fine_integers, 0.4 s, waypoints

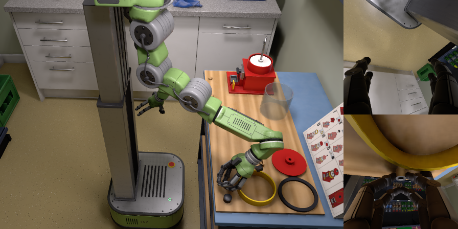R 358 -426 892, -56 -15 -81, 25 -97 0, 15, tips 18 -15 146, 18 16 146, -18 5 146, -18 -6 146. L -2 256 612, -44 24 -87, -80 -55 25, 126, tips 18 74 147, 18 -74 147, -18 -74 147, -18 74 147. Base. Camera 177 -1135 1939, -2 71 -70, 100 4 1
35846,-42569,89223,28965,3757,-9254,1515,1819,-1471,14613,1842,1644,14617,-1842,508,14622,-1842,-578,14610,-176,25631,61181,26369,-14915,-8103,12610,1842,7399,14658,1842,-7406,14655,-1842,-7406,14655,-1842,7406,14655,0,0,0

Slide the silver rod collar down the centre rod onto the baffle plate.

36277,-42014,92927,28922,3877,-9238,69,1818,-384,14180,1842,55,13967,-1842,-1054,13825,-1842,987,13819,-184,25640,61176,26371,-14915,-8107,12610,1842,7400,14657,1842,-7407,14654,-1842,-7407,14654,-1842,7408,14653,-1,1,0
